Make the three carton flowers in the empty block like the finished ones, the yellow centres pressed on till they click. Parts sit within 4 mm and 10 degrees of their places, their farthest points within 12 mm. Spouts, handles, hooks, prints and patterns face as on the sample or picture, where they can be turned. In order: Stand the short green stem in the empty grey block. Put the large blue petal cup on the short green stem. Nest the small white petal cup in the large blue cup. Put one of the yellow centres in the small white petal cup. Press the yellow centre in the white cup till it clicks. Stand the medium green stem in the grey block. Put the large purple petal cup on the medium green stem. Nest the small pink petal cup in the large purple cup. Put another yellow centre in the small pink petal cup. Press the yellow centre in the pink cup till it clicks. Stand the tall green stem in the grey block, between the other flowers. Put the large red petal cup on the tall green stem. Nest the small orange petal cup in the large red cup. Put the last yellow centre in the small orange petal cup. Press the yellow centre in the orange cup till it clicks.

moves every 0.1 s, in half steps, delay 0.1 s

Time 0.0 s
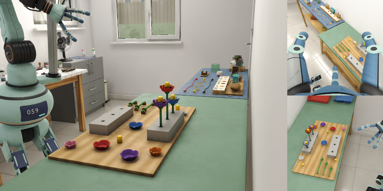C514 R424495592583550526516524404142t500418647i571541647m429541647e309442632

hold
B505500500
B518500500
B534500500
B544500500
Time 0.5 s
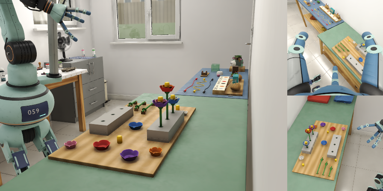C514 R427494590583550526516523404142t500418647i571541647m429541647e311442630

B545500500
B536500500
B519500500
hold
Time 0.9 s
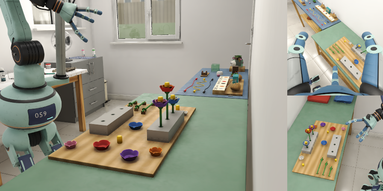C514 R441495576582550527516524404142t500418647i571541647m429541647e324442617

hold
hold
hold
hold
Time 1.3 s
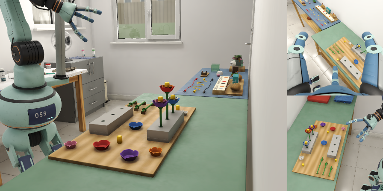C514 R440495577583550526516524404142t500418647i571541647m429541647e325442617

hold
hold
R508522499t500507500i494497500m506497500
R520546495503500504500t500512500i490494500m510494500
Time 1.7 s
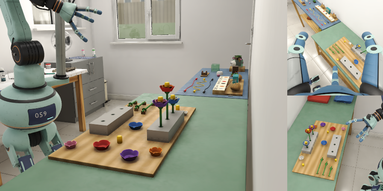C514 R441495577583550526516524404142t500418647i571541647m429541647e325442617

R529566490505500509500t500511500i490494500m510494500
R534580487508500513500t500509499i491495499m509495499
R539590488513500518500t500506500i491495500m509495500
R541592488518500524500t500505500i490495500m510495500
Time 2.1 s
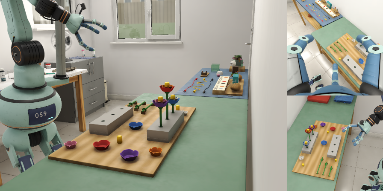C514 R447511575578555529515530406118t500432647i558533647m442533647e334436605

R540592486518500528500t500505500i490494500m510494500
R540592486518500528500t500507500i490494500m510494500
R541592488518500528500t500508500i490494500m510494500
R541594488518500528500t500508500i490494500m510494500
